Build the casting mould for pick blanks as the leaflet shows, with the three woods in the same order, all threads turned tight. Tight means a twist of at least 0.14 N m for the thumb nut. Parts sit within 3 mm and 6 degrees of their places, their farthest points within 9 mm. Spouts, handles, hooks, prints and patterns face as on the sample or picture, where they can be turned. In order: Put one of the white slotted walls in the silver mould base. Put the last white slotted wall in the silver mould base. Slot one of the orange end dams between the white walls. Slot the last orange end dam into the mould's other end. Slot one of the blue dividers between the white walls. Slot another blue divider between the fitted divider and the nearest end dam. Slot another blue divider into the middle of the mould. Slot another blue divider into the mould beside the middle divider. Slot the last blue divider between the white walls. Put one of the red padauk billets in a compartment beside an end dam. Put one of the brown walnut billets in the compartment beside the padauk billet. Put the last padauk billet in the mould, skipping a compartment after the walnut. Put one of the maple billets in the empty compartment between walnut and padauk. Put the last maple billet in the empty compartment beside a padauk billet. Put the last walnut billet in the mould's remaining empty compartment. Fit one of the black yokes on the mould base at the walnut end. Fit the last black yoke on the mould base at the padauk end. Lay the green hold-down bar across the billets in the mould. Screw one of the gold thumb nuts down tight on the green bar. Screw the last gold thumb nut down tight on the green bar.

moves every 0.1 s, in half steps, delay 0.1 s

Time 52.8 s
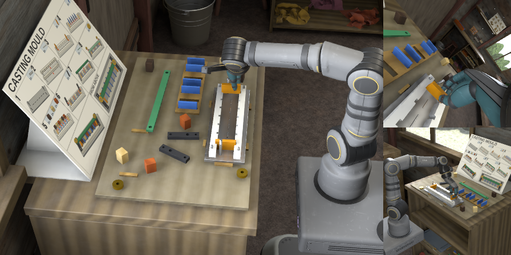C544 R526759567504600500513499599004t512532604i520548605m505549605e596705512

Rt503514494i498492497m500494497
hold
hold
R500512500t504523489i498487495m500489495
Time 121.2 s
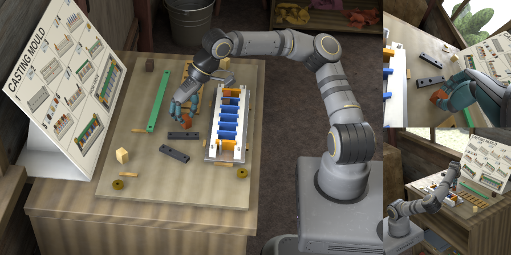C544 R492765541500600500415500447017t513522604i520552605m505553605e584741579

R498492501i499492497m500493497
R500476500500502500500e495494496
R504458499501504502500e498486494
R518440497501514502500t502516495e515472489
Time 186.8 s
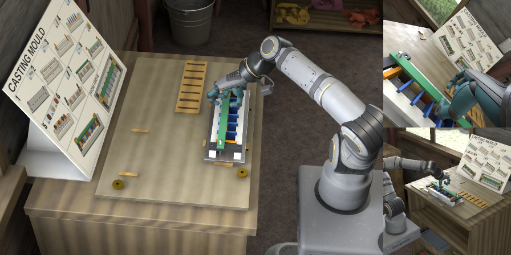C544 R518756543492600501401492511015t514520590i514558592m506537557e590715477

Rm500499504
hold
hold
Rt500498503i499504504m500500504
Rt500491511i500513512m499504520
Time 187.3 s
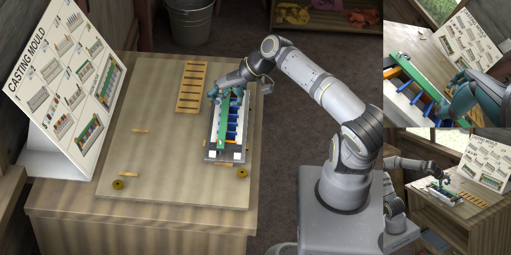C544 R518756543492600501401492511015t514520590i514559592m506536562e590715477

Rt501479513i503523512m498524537
Rt501475510i504524507m498544537
Rt500480503i505516501m499545522
Rt498490499i504507499m502533506
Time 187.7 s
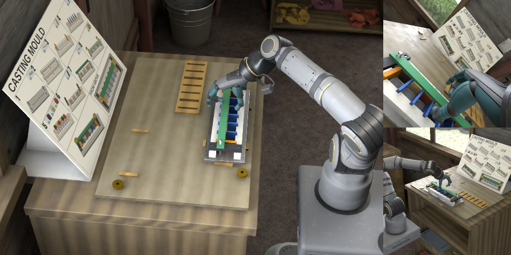C544 R518756543492600501401492511056t515501604i516582605m503556599e590715477

Rt498495498m502516500
Rt498497499
R500500500t499502500i500499500m501498500
R501488492500498500500t500512501i500494500m500491500
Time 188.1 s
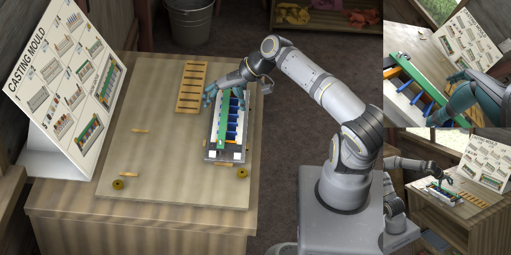C544 R518756543492600501401492511081t513490603i520588605m505589605e590715477

R503472478502494499500t500517501i500489500m500487500
R510468447500484497500t500515501i500490500m500488500e515516474
R517480412501472494500t500512500i500490499m500488500e530526460
R522492386501464494500t500505500i500490500m500490500e544534455
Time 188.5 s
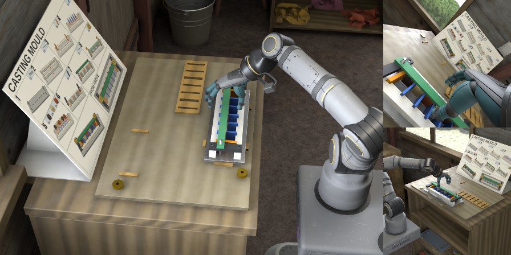C544 R519753539493600501401493507059t513505604i520577605m505577605e591717475

R524498375500460493500t500504500i500495500m500495500e555536456
R527500372500458493500t500501500i500499500m501500500e552538459
R527504372500458493500t500505500i500499500m500499500e540546457
R525526384500460493500t500501500i500497500m500498500e527556452
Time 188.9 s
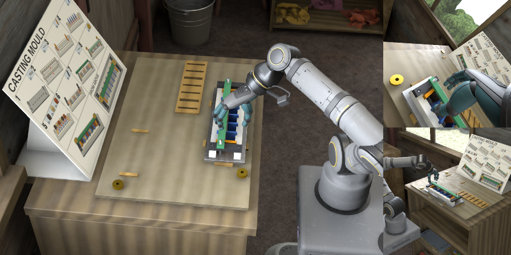C544 R523752518496600501401496484045t513511604i520569605m505569605e599723467

R521552397498466494500t500503500m500497500e521562454
R514568429498476494500t500499500i500499500m500499500e519550466
R508568461498486497500e517534480
R502548486t500499500
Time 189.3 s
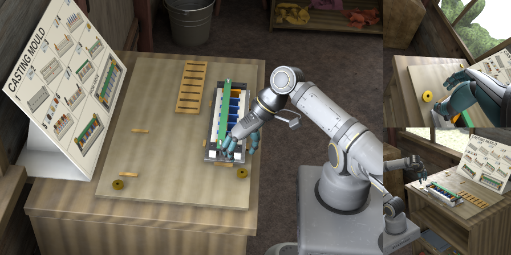C544 R527759499499600501407500463041t513513604i520567605m505567605e604733459

R500524497
hold
Ri500499500
hold
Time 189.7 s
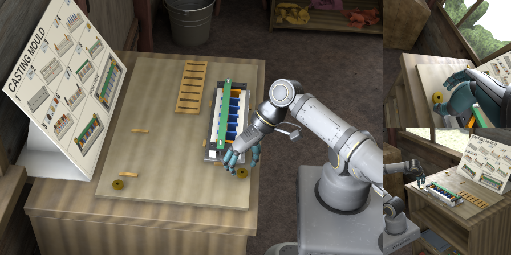C544 R528765497500600500408500461042t513512604i520566605m505567605e606736458

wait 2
R497514502t500504500i500496500m500496500e491510492
R497528502t500505500i500495500m500495500e492516489
R497530502i500495500m500495500
R500522503t500504500i500495500m500495500
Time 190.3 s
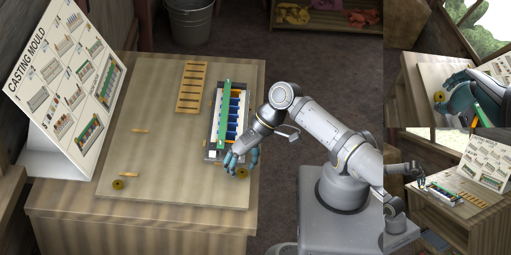C544 R528768497500600500408500461034t513516605i520562605m505563605e605737457

R500512503t500504500i500495500m500495500
Rt500504500i500495500m500495500
Rt500504500i500495500m500495500
Rt500504500i500495500m500495500
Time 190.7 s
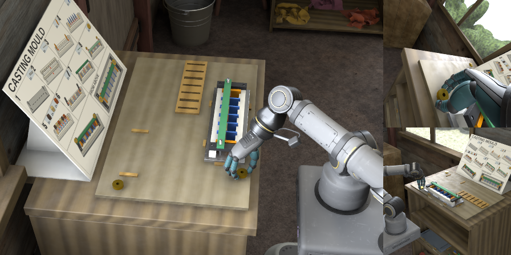C544 R528770497500600500408500461024t513520605i520557605m505557605e605738456

Rt499500500i500499500m500495500
Rt500504499i500498499m500499499
Rt501510497i500496498m500498498
Rt501516496i499494498m500496498
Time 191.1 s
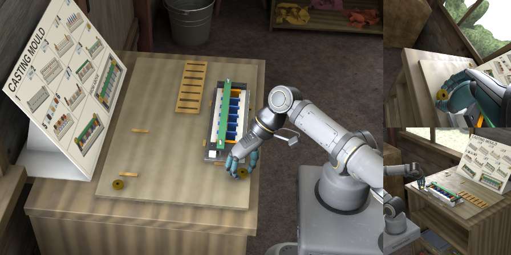C544 R528770497500600500408500461022t513520605i520555605m505555605e605738456

R498496501m500494498
R498490501t501511498
R500472503t501508498i499495499m500495498
R499450508e488488504
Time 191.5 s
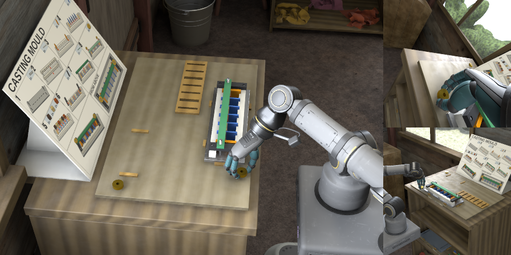C544 R528769497500600500408500461020t513522604i520555605m506555605e605738456

R497424522500502500500e475472514
R495408544e464456525
R494416575500504500500e453440540
R491438602500506500500t501511498e447434552
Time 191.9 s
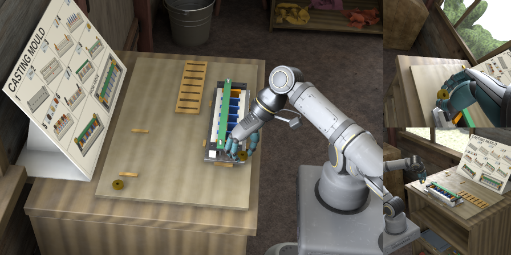C544 R527756502500600500408500462021t513521604i520554605m506555605e601733459

R489466618500508500500t501512497i500494498m499495498e447434562
R489484626500508500500t501513497m499494498e450438570
R489496628500508500500e455440576
R489500628500508500500e461442584
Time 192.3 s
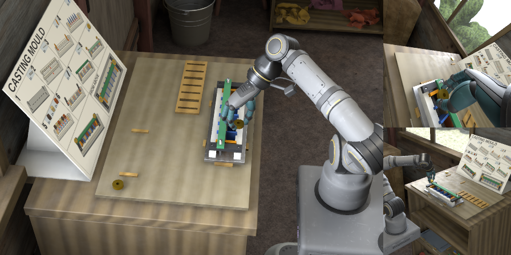C544 R526750522500600500406500466020t513522604i520554605m505555605e592721469

R489500628500510500500e467446592
R489500628502510499500e477452600
R489500628503508500500e489456608
R489500628503508500500e501460619
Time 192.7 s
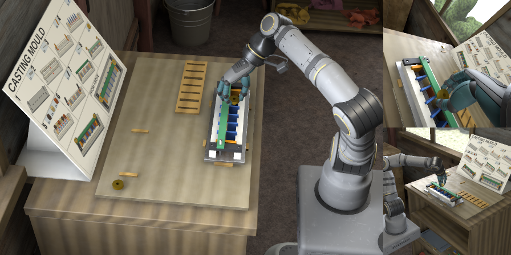C544 R524750545501600499404501471020t513522604i521554605m505555605e586711486

R489500628501508502500e517466630
R488502621501508502500
R491510594501506502500
R493518560
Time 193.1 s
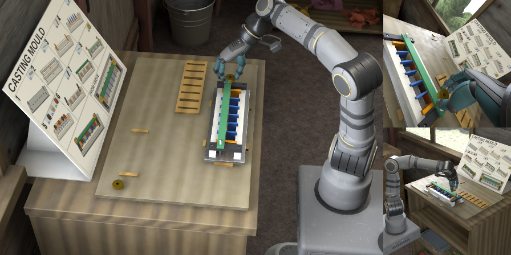C544 R522750567500600499403500475020t513522604i521554605m505555605e588705509

R494518529
Rt502511497m500495498
Rt502509498i499496499m500496499
R497500500500502500500
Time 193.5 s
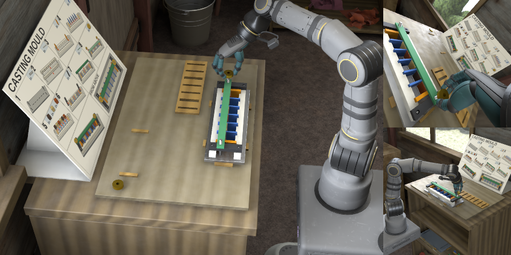C544 R522753573500600500403500476020t513522604i521554605m505555605e593704520

hold
Rt501509498
hold
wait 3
R500504500501500502500
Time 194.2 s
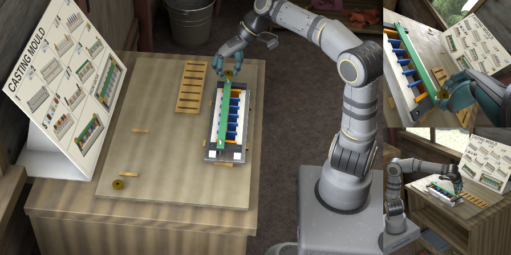C544 R521753573500600500403500477020t514522604i520554605m505555605e593704519

R502508499504500502500
R500512497
R499510498501498502500
R497508500
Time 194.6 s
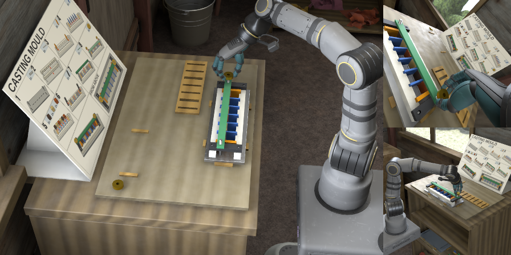C544 R522754572499600502403499477020t514522604i520554605m505555605e592704517

R498504501
hold
hold
hold
R498504501499500498500
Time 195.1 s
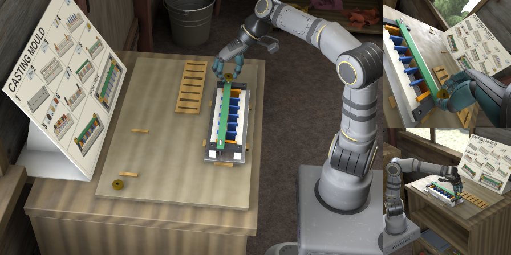C544 R521755573498600501403499476020t514522604i520554605m505555605e592704518

R498510501498508497500
R497510500498544497500
R499504498499588498500e437516375
R499500498500618500500t500510498i499495499m500495498
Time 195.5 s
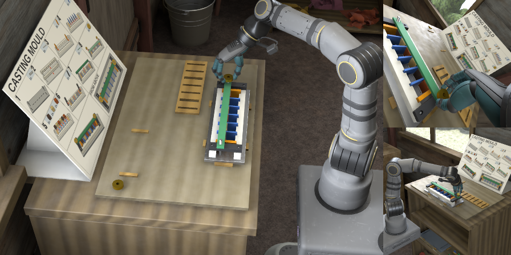C544 R521756573500600500401500484020t514522604i520554605m505555605e591704516

R500500500500622500500t500511497e416554351
R500500500500586500500t500512497i499495499m500494498
R498502501500544500500i499494498m500493497
Rt502512497m500492497
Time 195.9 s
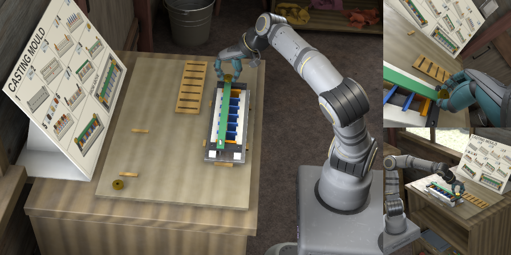C544 R521756572500600500413500549019t512523604i520554605m505556605e578711491

R501500502t502510498i499495499m500493498
Rt502508498i499497499m500495498
Rt501510497i499496499m500494498
R500502500t501511497i499495499
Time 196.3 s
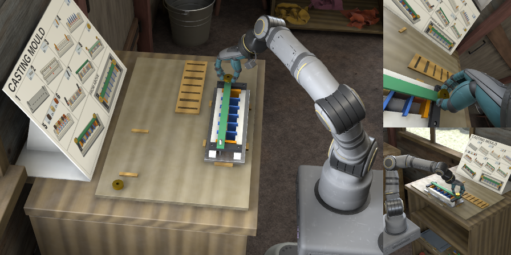C544 R521756572500600500416500554019t513523604i520554605m505556605e577712490

R500504500500504500500t501512496i499494498m500493497
R500504500500528500500t501512497
R500504500500552500500e455542454
R500504500500548500500
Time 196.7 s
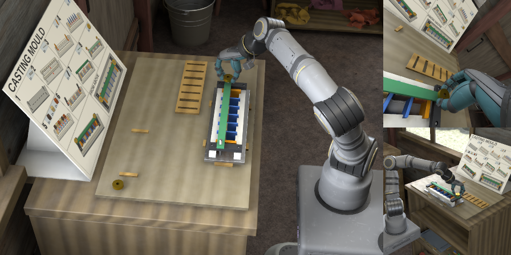C544 R521756572500600500421500561019t513523604i520554605m506556605e576713488

R500504500500528500500
hold
hold
hold
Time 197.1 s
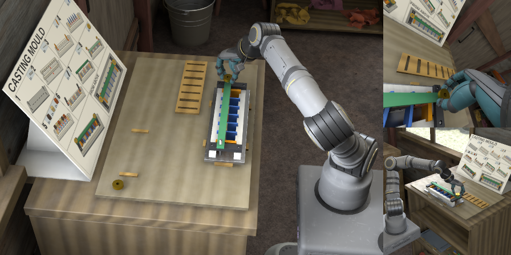C544 R521757573500600500432499573019t513523604i520554605m506556605e571718483

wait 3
R500502500e511492504
Re528480511
Re544470519
Rt502510498i499495499m499493498e550468523
Rt501504499i500498499m500497499e543474520
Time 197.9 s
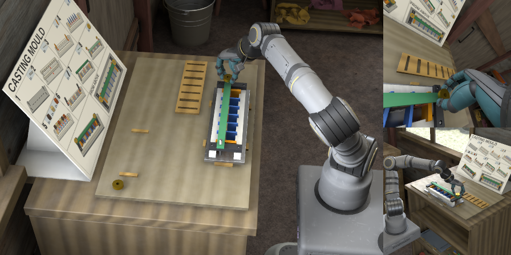C544 R521757572500600500432500574019t513523604i520554605m506556605e575715485

R500500500t500499500i500501500m501500500
Ri500501500m500501500
Rt500498500i500501500m500502500
Rt500498500i500502500m500502500
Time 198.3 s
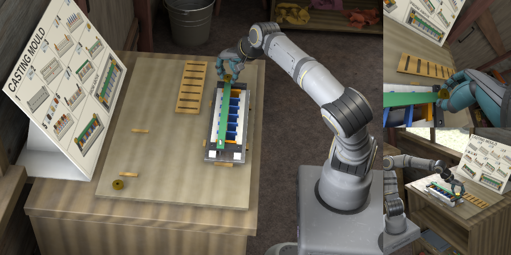C544 R521756572500600500432500573023t513522604i520556605m506558605e580712487

R500500503t500495500i500505500m500504500
R494498509t500492500i500509500m500508500
R488496514m500506500
R473498510500488500500
R454500499500476500500
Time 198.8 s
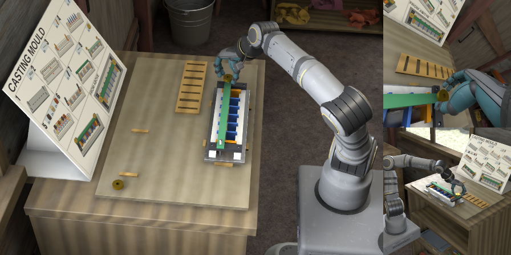C544 R521756573500600500432500573037t513515604i520564605m506565605e580712488

R448502504500464500500
R450502517500460500500
R472500533500460500500t499504500
R496498541500460500500
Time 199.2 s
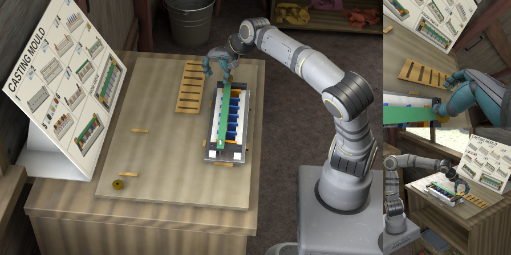C544 R513757574500600500420500560042t514511604i520566605m506566605e582708498

R520498533500460500500t497503500
R538500517500458500500t496500500
R542504489500458500500t497498500
R536502465500458500500t498496500
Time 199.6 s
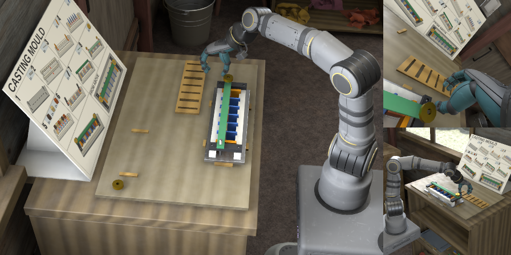C544 R514756580501600500408500538036t513517604i520566605m506566605e588705511

R516500448500460500500t500495500
R494500442500460500500t502496501
R470502453500460500500t504498501
R453502470499460498500
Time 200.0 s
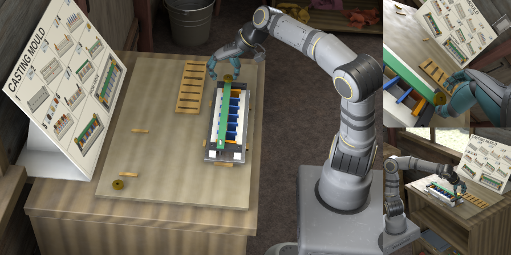C544 R518756572500600501401500514043t509510604i520566605m506566605e588705507

R453502498497460500500t503505500
R463498520498460501500t501506500
R485498536498460501500t499506499e535520631
R508500544500460500500t496503499
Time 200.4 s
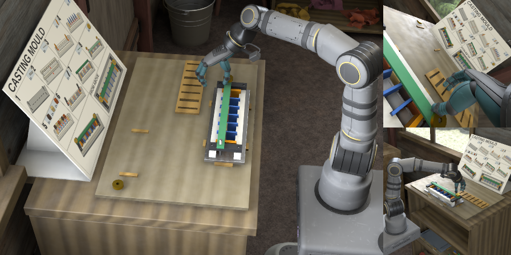C544 R511757569500600500401500489041t517512605i520566605m506566605e593705522

R534502532500460500500
R550502510501460502500t496497500
R550502480500460500500t498495501
R539500456500460500500t500495501
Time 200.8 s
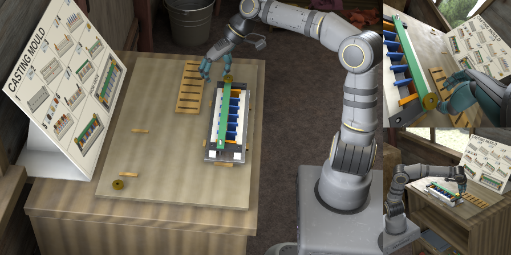C544 R515757575500600500407500464036t511517604i520566605m506566605e597708536

R517500442499460498500t502496501
R491500442500460500500t504500500
R469500458500460500500
R456500481500460500500t502504500
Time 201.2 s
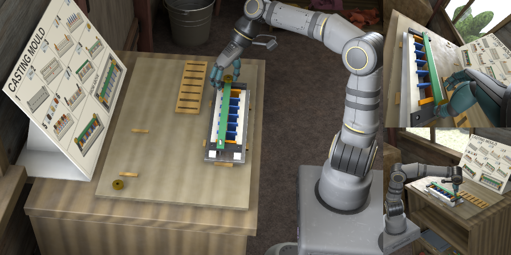C544 R519757566500600500418500442044t512509605i520566605m506566605e598707533

R458500511499460498500t500504500
R471502534499460498500t498503500
R496504551500460500500t497501500
R522506556500460500500t497499500
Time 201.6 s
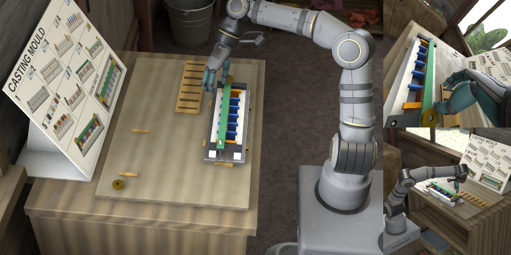C544 R513756566500600500435500424038t515515605i520566605m506566605e594713547

R544504542500472500500t498497500
R553504518
R541502502500496500500t500498500
R522502496
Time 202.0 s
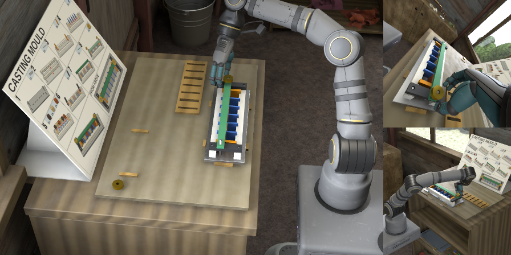C544 R519757573500600500450500413039t512514604i520566605m506566605e593718553

hold
hold
Ri500500501
hold
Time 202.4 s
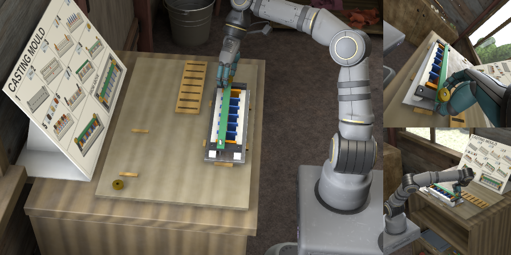C544 R521758573500600500451500413040t512513604i520565605m506566605e595716552

hold
R500500500500494500500t500504500i500497500m499497500
R500500500502488499500t500509500i500491500m499491500
Rt500512500i500487500m500488500
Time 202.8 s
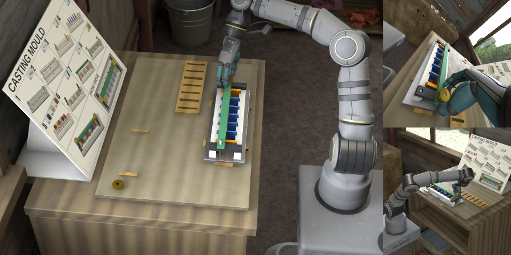C544 R522757573500600500451500413039t512514605i520565606m506565605e595717552

R497500500t500511500i500491500m500489500
Rt501505499i499497499m500499499
R498500501500506500500t501512496i499495498m500497498
R500500500500544500500t502520493i498492497m500493496
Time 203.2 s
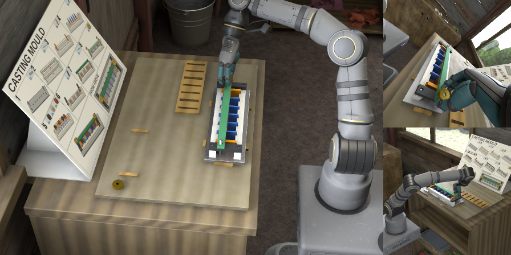C544 R522757573500600500456501410022t512521605i520556606m505556606e594717553

R499498498500586500500i499491497e543450420
R498496497501612502500t502520493i499488496m499490496
R498496497501616502500
R498498497500608500500i498490497
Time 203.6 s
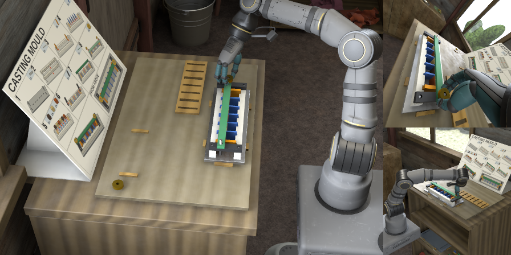C544 R522757573500600500423500436020t512523604i520555605m506556604e599710541

R498502501499602498500t502520493e405480316
R497500502500596500500
R500498503501604502500t502517495i499492498m500491497
R500498503501610502500t502519493i498491497m500490496e418552357
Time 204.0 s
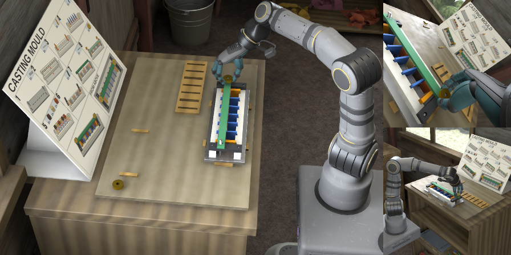C544 R521758572501600499400501496018t513524604i520554605m505556604e586705510

R500498503501584502500
R500498503503546500500t501519493i498490497
hold
hold
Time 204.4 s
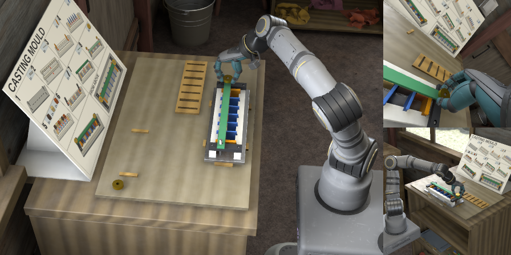C544 R521758572500600500412500547018t514524604i520554605m505556605e575712491

hold
R500498503499542498500t499519494
R500498503499586498500e433572433
R500498500500620500500
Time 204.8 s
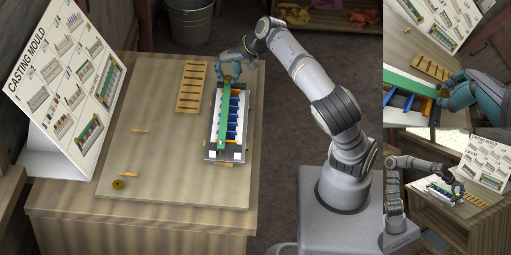C544 R521758573500600500415500553018t514524604i520555605m505556605e574714489

R501498502500620500500e399616445
R501498502502586499500
hold
hold
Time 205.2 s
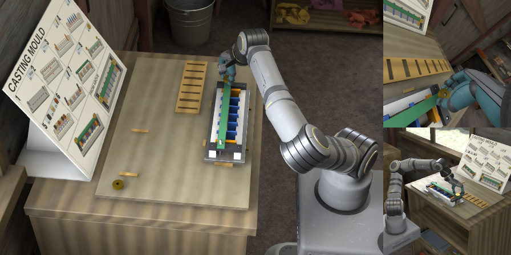C544 R521758573500600500468500595018t513524604i520554605m505556605e558732478

hold
hold
R503498500500542500500
R503498500499588498500
